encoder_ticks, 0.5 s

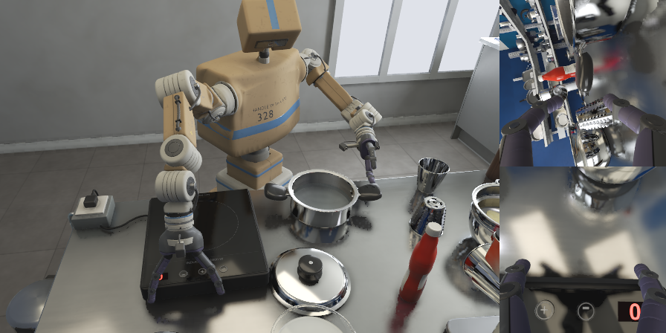R joints -29 137 -22 67 -16 33 -112, 448 -723 41, 34 -28 -90, -63 -77 0, 126, tips 0 -75 146, 0 74 147. L joints 58 9 -47 93 -30 -32 47, 556 -91 80, 60 -77 -22, -1 26 -96, 51, tips 0 34 146, 0 -33 147. Torso joints 315. Camera 893 -1002 715, -56 61 -56, 74 67 0
1717,3603,1795,2813,1864,2426,772,126,0,-75,146,0,74,147,2708,2147,1508,3110,1701,1688,2584,51,0,34,146,0,-33,147,315

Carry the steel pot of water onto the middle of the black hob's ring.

1718,3600,1794,2819,1863,2424,774,126,0,-77,145,0,74,147,2710,2145,1508,3106,1702,1688,2583,51,0,34,147,0,-34,146,314
